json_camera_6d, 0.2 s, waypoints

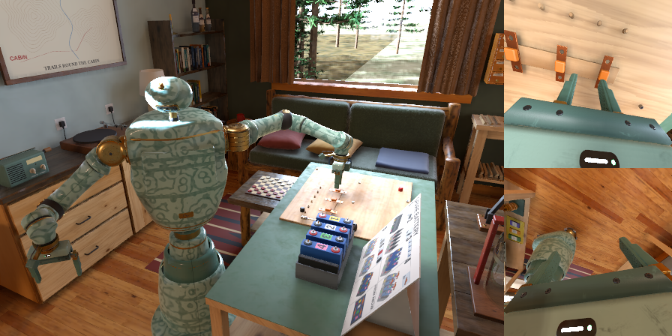R -626 347 1092, -1 87 49, -96 12 -23, 110. L 401 74 1569, 1 92 40, 43 -37 82, 40. Base. Camera 802, -2 -91 -41
{"right": {"position": [-0.626, 0.347, 1.092], "rotation": [0.263, 0.474, -0.840, -0.965, 0.124, -0.232], "gripper": 0.110}, "left": {"position": [0.401, 0.074, 1.569], "rotation": [-0.901, -0.165, 0.401, 0.434, -0.366, 0.823], "gripper": 0.040}, "base": [0.000, 0.000, 0.000]}

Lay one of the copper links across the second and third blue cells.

{"right": {"position": [-0.626, 0.347, 1.091], "rotation": [0.263, 0.474, -0.840, -0.965, 0.123, -0.232], "gripper": 0.110}, "left": {"position": [0.411, 0.076, 1.603], "rotation": [-0.901, -0.163, 0.402, 0.433, -0.372, 0.821], "gripper": 0.040}, "base": [0.000, 0.000, 0.000]}
